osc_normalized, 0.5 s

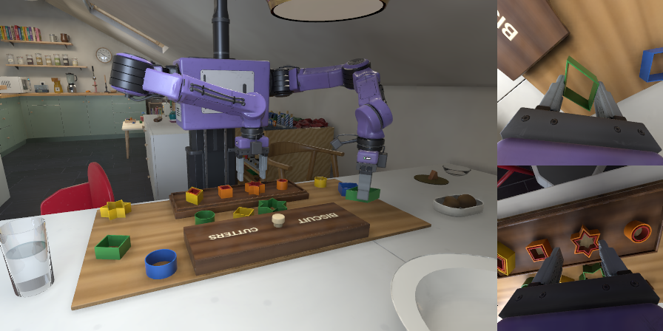R 347 4 87, 0 0 -100, 4 100 0, 64. L 568 252 78, 0 0 -100, -67 74 0, 51. Base. Camera 1150 -332 366, -89 36 -27, 37 93 1

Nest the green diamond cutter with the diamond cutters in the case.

[-0.043, -0.629, 0.023, -0.004, -0.005, -0.133, -0.59, -0.331, -0.634, 0.059, -0.001, -0.008, -0.445, -0.05, 0.000, 0.000, 0.000]
